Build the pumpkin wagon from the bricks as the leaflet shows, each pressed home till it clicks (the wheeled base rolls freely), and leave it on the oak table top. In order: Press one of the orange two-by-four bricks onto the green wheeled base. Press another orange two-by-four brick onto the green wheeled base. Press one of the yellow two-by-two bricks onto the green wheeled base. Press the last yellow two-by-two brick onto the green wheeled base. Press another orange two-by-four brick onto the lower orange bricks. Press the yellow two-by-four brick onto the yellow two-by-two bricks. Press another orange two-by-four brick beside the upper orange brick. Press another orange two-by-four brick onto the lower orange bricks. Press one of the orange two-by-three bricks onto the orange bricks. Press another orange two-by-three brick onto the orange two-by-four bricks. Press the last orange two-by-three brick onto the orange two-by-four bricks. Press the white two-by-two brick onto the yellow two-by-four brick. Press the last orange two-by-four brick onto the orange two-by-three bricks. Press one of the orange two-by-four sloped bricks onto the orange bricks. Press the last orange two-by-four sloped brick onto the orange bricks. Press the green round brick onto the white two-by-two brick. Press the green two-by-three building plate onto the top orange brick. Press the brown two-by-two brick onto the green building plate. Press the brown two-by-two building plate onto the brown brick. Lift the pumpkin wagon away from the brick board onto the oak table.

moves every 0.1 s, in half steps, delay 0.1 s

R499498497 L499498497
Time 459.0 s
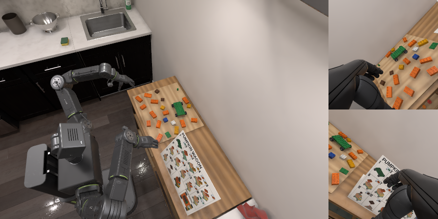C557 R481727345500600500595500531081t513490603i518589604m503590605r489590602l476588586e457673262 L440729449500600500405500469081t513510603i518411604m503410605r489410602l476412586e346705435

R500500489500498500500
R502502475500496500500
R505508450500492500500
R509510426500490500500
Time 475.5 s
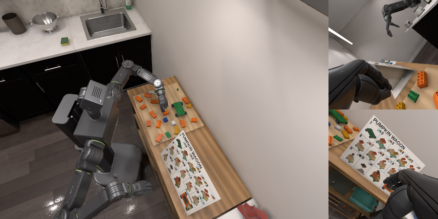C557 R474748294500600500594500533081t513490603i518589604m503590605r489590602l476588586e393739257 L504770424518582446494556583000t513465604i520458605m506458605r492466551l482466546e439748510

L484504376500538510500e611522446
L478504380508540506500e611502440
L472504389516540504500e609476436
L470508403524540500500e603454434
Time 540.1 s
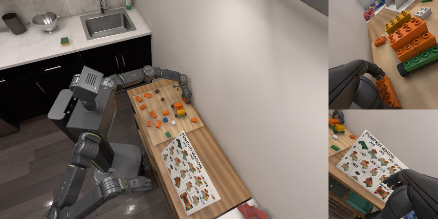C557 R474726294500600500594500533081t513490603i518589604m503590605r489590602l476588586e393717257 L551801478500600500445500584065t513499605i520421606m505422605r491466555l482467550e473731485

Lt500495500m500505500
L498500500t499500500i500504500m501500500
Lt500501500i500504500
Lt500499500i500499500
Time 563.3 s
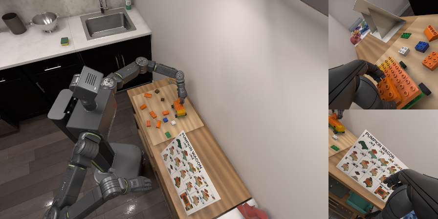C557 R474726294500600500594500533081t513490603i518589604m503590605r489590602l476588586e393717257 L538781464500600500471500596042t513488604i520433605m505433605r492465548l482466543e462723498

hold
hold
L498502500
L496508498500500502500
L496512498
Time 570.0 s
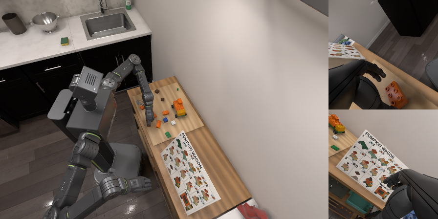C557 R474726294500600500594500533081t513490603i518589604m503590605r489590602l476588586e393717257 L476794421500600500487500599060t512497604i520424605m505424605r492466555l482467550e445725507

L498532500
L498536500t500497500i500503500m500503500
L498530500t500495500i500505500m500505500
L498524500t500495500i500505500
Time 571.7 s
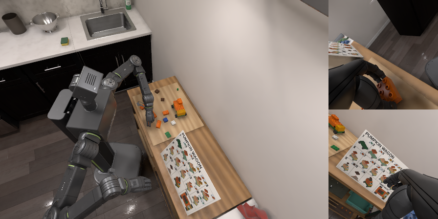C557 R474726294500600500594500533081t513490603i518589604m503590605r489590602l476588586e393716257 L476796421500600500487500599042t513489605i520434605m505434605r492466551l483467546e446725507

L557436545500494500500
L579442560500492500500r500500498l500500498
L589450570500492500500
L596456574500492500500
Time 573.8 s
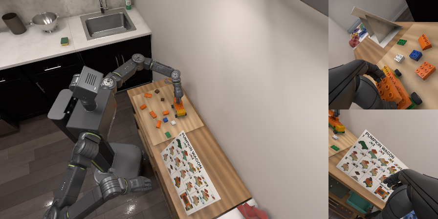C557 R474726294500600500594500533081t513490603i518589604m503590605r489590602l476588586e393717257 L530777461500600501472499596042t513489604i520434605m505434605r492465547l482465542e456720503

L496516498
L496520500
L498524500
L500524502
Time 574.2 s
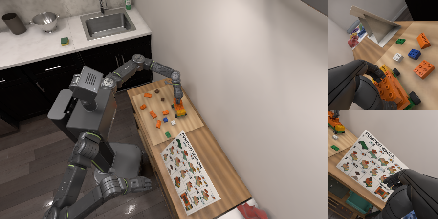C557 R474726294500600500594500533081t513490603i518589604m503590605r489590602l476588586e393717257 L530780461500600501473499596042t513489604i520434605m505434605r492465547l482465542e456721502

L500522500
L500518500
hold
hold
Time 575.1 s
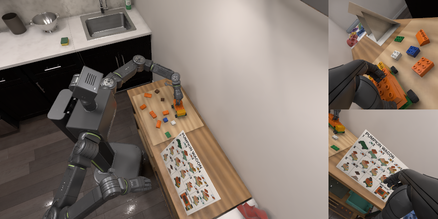C557 R474726294500600500594500533081t513490603i518589604m503590605r489590602l476588586e393717257 L530783461500600501473499596042t513488604i520434605m505434605r492464547l482465542e457722502

L498514502t502462488i499520496m499520494
L498520502t502462487
L498526504500500500500
L498530506
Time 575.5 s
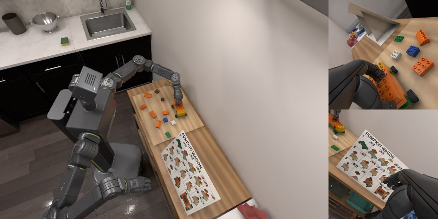C557 R473726294500600500594500533081t513490603i518589604m503590605r489590602l476588586e393716257 L530784461501600500473500596041t512488604i520434605m505434605r492464547l481465543e457723502

hold
L498524506t504462487l500500499
hold
hold
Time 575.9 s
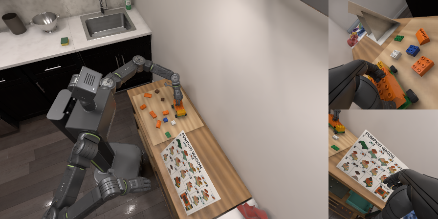C557 R473726294500600500594500533081t513490603i518589604m503590605r489590602l476588586e393717257 L530784461501600500472500596041t512488604i520434605m505434605r492464547l481465543e457723502

L498512502t502480496i499510499m500510498
L498502500500500500500t499500500i500501500m500501500l500500501
L498498500t500501500i500499500m500499500
Lt500501500i500498500m500498500
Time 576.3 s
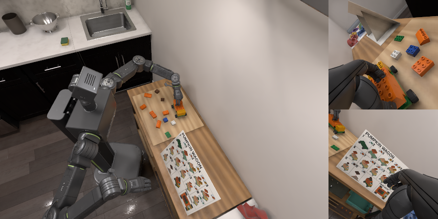C557 R474726294500600500594500533081t513490603i518589604m503590605r489590602l476588586e393717257 L530784461501600500472500596045t512491604i520433605m505433605r492464547l481465543e456723502

Lt500501500i500497500m500498500
L496494500t500501500i500497500m500497500
L498482500t500506500i500493500m500493500r500502502l501501502
L496468498t501499500i499500500m501500500r500502508l501502507
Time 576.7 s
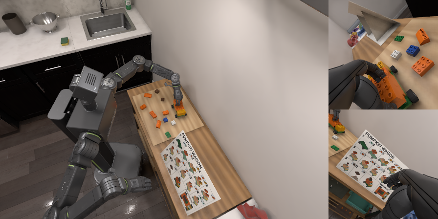C557 R474726294500600500594500533081t513490603i518589604m503590605r489590602l476588586e393717257 L530784461501600500472500596050t512492604i521429605m505429605r492464547l481465544e456723502

L482458488500498500500t501491500i499505500m500505500l501502506
L463460475t500497500i500502500m500502500r500501506l501501505
L441494459498496500500t500494500i500502500m500502500
L425534449496494500500t500501500i500501500
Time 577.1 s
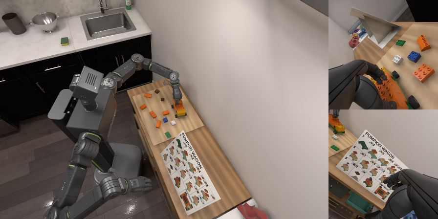C557 R474726294500600500594500533081t513490603i518589604m503590605r489590602l476588586e393717257 L525778457501600500471500596045t513489604i520431605m505431605r492466555l482467550e452721505

L421568448494492500500
L427578449i500501500m500501500
L441568459496496500500
L457550471496496500500
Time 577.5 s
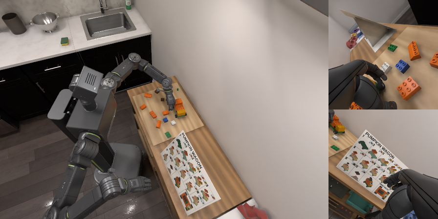C557 R474726294500600500594500533081t513490603i518589604m503590605r489590602l476588586e393717257 L513790449501600498468502595044t513489604i520433605m505432605r492466555l482467550e447723507

L474530483
L486514492
hold
hold
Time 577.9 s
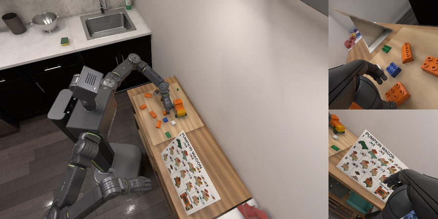C557 R474726294500600500594500533081t513490603i518589604m503590605r489590602l476588586e393717257 L510794447501600497466504594043t513489604i520433605m505432605r492466555l482467550e446724508

hold
L496510500
L494520498e510498496
L494532498e508504496
L496534498t500497500i500503500m500503500e512506494
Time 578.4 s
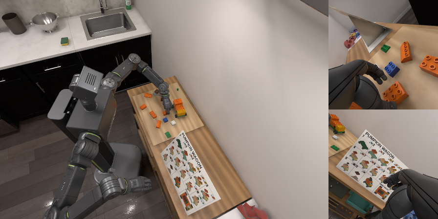C557 R474726294500600500594500533081t513490603i518589604m503590605r489590602l476588586e393717257 L509796446501600497466504594043t513489604i520433605m505432605r492466555l482467550e447724507

L496532500t500495500i500505500m500505500
L498524500i500505500
Lt500496500i500505500m500505500
Lt500496500i500505500m500505500
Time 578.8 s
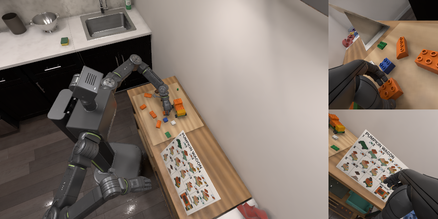C557 R474726294500600500594500533081t513490603i518589604m503590605r489590602l476588586e393717257 L509801446501600497466504594034t513484604i520438605m505437605r492466555l482467550e448725506

L498500500t500496500i500505500m500505500
Lt500496500i500505500m500505500
Lt500499500i500501500m500501500
Lt500492498i499504499m500503499r500500499l500500499
Lt501484496i499507498m500506497r500500497l500500498
Lt502480495i499509498m500508497
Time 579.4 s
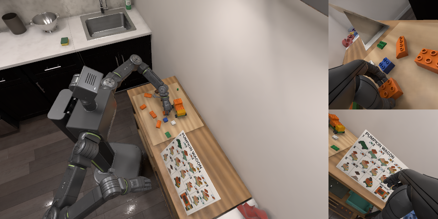C557 R474726294500600500594500533081t513490603i518589604m503590605r489590602l476588586e393717257 L509801446501600497466504594028t513482604i520442605m505441605r492466554l482467549e448725506

L498492500l501500498
L498476500t502480495i499510497m499509497r500500498l501500498
L502454500500496500500r500500498
L506432502500488500500r500500498l500500498
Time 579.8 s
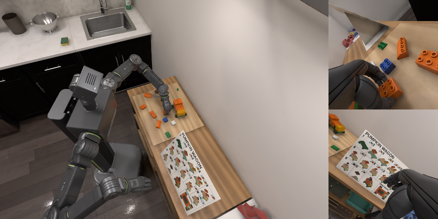C557 R474726294500600500594500533081t513490603i518589604m503590605r489590602l476588586e393717257 L509798446501600497466504594026t513481604i520442605m505442605r492467552l483467547e447724507

L514426504500476500500
L522432506500466500500m500509497r500500498l500500498
L530442505500458500500
L532450505500454500500
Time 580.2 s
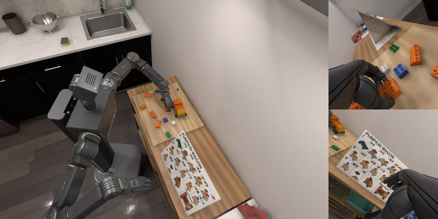C557 R474726294500600500594500533081t513490603i518589604m503590605r489590602l476588586e393717257 L513787447502600497450503587026t513481604i520442605m505442605r492467550l482467545e444720509

L534454505500452500500r500499498l500499498
L532454505500452500500
L532458507500452498500
L532462505500452498500
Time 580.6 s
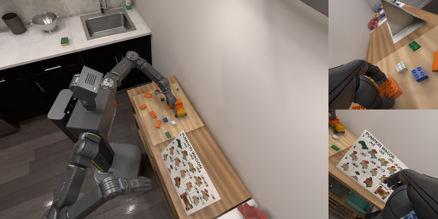C557 R474726294500600500594500533081t513490603i518589604m503590605r489590602l476588586e393717257 L519779448502600498428503569026t513481604i520442605m505442605r492466548l482466543e444719509

L532470505500452498500r499499499l500499500
L532478505500452500500
L532486505500454500500
L534492505500454500500
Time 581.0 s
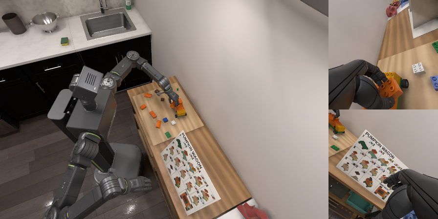C557 R474726294500600500594500533081t513490603i518589604m503590605r489590602l476588586e393717257 L525775449503600499412503547026t513481604i520442605m505442605r491465547l482465543e446719508

L532496505500452498500
L532498505500452498500
L532498507500452498500e530500485
L532496505500452498500
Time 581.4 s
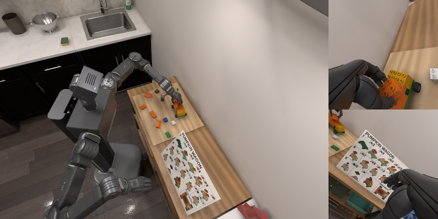C557 R474726294500600500594500533081t513490603i518589604m503590605r489590602l476588586e393717257 L531775450503600499402503521026t513481604i520442605m505442605r491465547l482465543e451720506

L532496507500452500500
L532496505502452500500
L532498505502454500500
L530498505502456498500
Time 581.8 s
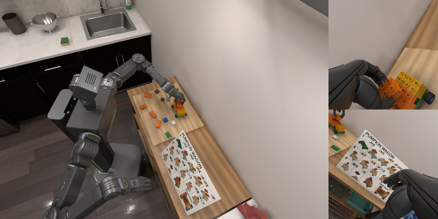C557 R474726294500600500594500533081t513490603i518589604m503590605r489590602l476588586e393716257 L536774451503600500400503493026t513481604i520442605m505442605r491465547l482465543e457720502

L526504505500462498500
L518510504500470498500
L512514502500482500500
hold
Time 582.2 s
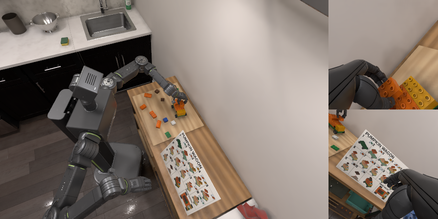C557 R474726294500600500594500533081t513490603i518589604m503590605r489590602l476588586e393716257 L540776452503600501404503474026t513481604i520442605m505442605r491465547l482465543e462722498

hold
L498500502
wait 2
L500504500
L502510500500500502500
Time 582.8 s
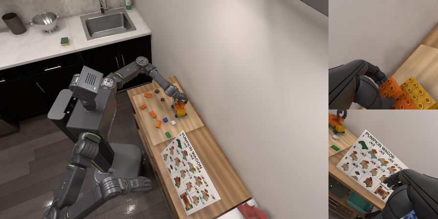C557 R474726294500600500594500533081t513490603i518589604m503590605r489590602l476588586e393716257 L541776452503600501404503473026t513481604i520442605m505442605r491465547l482465543e463722498

L502516500
L500520500
L498522502
L496524502
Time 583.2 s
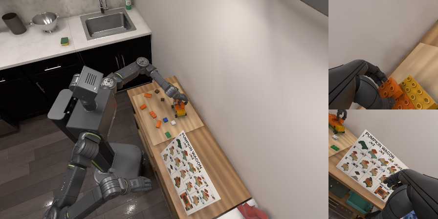C557 R474726294500600500594500533081t513490603i518589604m503590605r489590602l476588586e393716257 L541780452502600501404502473026t513481604i520442605m505442605r491465547l482465543e463723497

L496522502
L498518502
L498510502
hold
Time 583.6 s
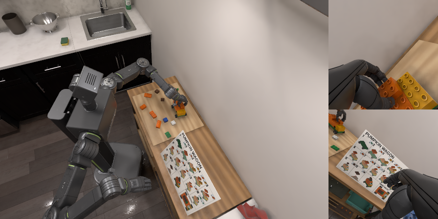C557 R474726294500600500594500533081t513490603i518589604m503590605r489590602l476588586e393716257 L541783452502600501404502473026t513481604i520442605m505442605r491465547l482465543e463725497

Lt501480494r500499500
hold
L498502500
hold
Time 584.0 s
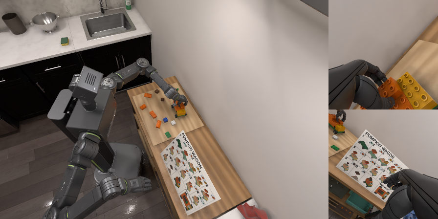C557 R474726294500600500594500533081t513490603i518589604m503590605r489590602l476588586e393716257 L541783452502600501404503473026t513481604i520442605m505442605r491464547l482465543e463725497

L498504500t502471490i498515496m500513495
L498506502t503465485i498518494m500516493
L498510502i498519494m499517493
L498518504t503464484
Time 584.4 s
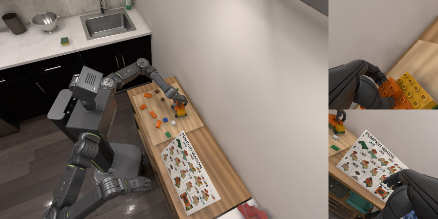C557 R474726294500600500594500533081t513490603i518589604m503590605r489590602l476588586e393716257 L541783452503600501404503473025t513480604i520442605m506442604r491464547l482465543e463725497

L498524504
L498530504
L498530504
L498526506e504498498
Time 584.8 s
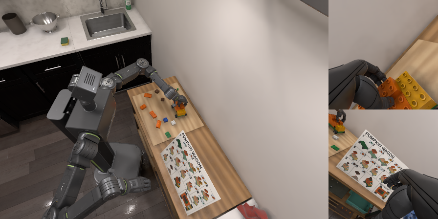C557 R473726294500600500594500533081t513490603i518589604m503590605r489590602l476588586e393716257 L541784452503600501404503473025t512480604i520442605m504442604r491464547l482465543e463725496

Le504498498
hold
hold
hold
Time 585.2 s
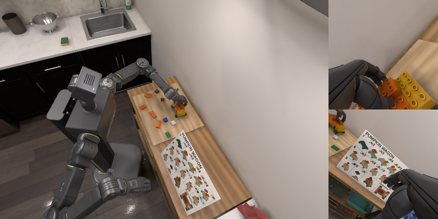C557 R473726294500600500594500533081t513490603i518589604m503590605r489590602l476588586e393717257 L541784452503600501404503473025t512480604i520442605m504442604r491464547l482465543e464724496

hold
hold
hold
L498512502t502481495i499510498m500509498
L498502500500500500500t501500500i500501500m500501500
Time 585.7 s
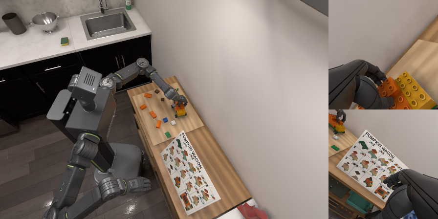C557 R473726294500600500594500533081t513490603i518589604m503590605r489590602l476588586e393717257 L541784452503600501404503473025t512480604i520442605m504442605r491464547l482465543e464724497

L498498500t500501500i500499500m500499500
L498496502i500501500m500501500
L496482502t500499500i500499500m500500499
L492466500t500500499i500499500m500499500
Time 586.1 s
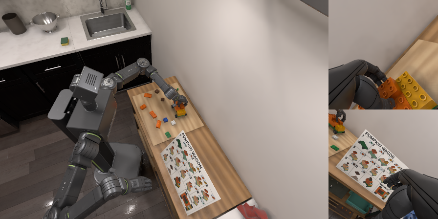C557 R474726294500600500594500533081t513490603i518589604m503590605r489590602l476588586e393717257 L541784452503600501404503473030t512483604i520441606m504441605r491464547l482465543e463724497

L474452503500510498500t500507500i500492500m500492500r500500501l500500501
L450452505500520498500t500509500i500489499m501489500r500501504l500501503
L418470510500532498500t500506501i500493500m501493501r500501503
L398490512500540498500i500498500m501498500r500501505l501502504
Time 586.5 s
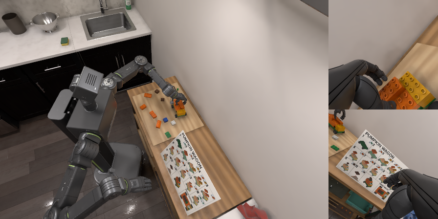C557 R474726294500600500594500533081t513490603i518589604m503590605r489590602l476588586e393717257 L534776452504600501402504482046t512490604i520431605m505431605r491465550l482466546e457721502

L384506514500546498500r500501504l500500503
L380516514500548498500r500501504
L378520514500548498500t500499500i500501500l500500501
L378526512500548498500r500500502l500500501
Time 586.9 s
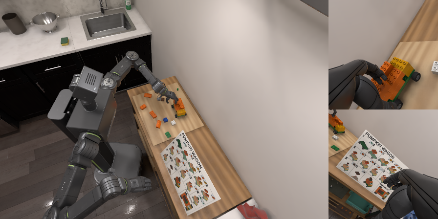C557 R474726294500600500594500533081t513490603i518589604m503590605r489590602l476588586e393717257 L515778455507600500401507509044t512489605i520432605m505432605r491466554l481466548e439719511

L378528512498548498500
L378530512498548498500
L378532512498548498500
L378534514498548498500
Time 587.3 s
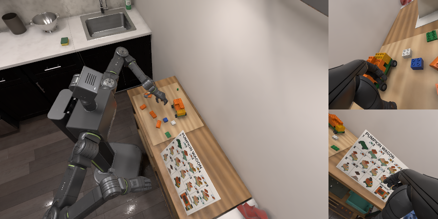C557 R474726294500600500594500533081t513490603i518589604m503590605r489590602l476588586e393717257 L495783457508600498407508536044t512489605i520433605m505432605r491466556l481466549e420713515

L378536514498548498500e410458496
L380536512496548498500
L384536512496546498500
L390536512498544498500
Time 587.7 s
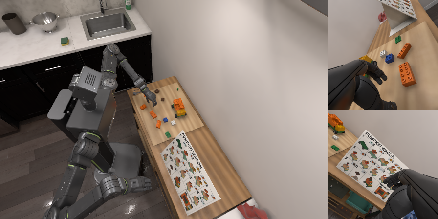C557 R474726294500600500594500533081t513490603i518589604m503590605r489590602l476588586e393716257 L475789459509599494421510560044t512489605i520433605m505432605r491466556l481466549e406705514

L410530512498536500500
L434524507498528500500
L460514503
hold
